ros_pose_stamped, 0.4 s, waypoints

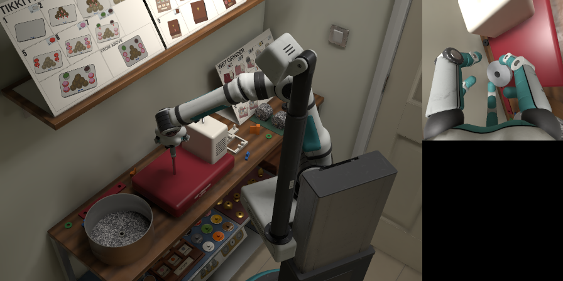R 429 371 1119, 57 -19 -80, -47 72 -51, 54, tips 0 -45 147, 32 -11 152, 16 22 108, -21 25 151, -42 -14 146. Base. Camera -821 722 2286, 68 -28 -68, -37 -93 0
pose: {position: {x: 0.4286, y: 0.3706, z: 1.1195}, orientation: {x: -0.316, y: 0.894, z: -0.197, w: 0.249}}
gripper: {position: 0.0538}
thumb: {thumb_x: 0.0000, thumb_y: -0.0450, thumb_z: 0.1465}
index: {index_x: 0.0324, index_y: -0.0113, index_z: 0.1518}
middle: {middle_x: 0.0160, middle_y: 0.0218, middle_z: 0.1084}
ring: {ring_x: -0.0210, ring_y: 0.0250, ring_z: 0.1514}
little: {little_x: -0.0425, little_y: -0.0136, little_z: 0.1465}
base: {forward: 0.0000, left: 0.0000, turn_left: 0.000}

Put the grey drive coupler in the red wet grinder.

pose: {position: {x: 0.4286, y: 0.3703, z: 1.1103}, orientation: {x: -0.316, y: 0.894, z: -0.197, w: 0.249}}
gripper: {position: 0.0391}
index: {index_x: 0.0224, index_y: -0.0058, index_z: 0.1489}
middle: {middle_x: 0.0161, middle_y: 0.0219, middle_z: 0.1083}
ring: {ring_x: -0.0126, ring_y: 0.0179, ring_z: 0.1481}
base: {forward: 0.0000, left: -0.0002, turn_left: 0.000}
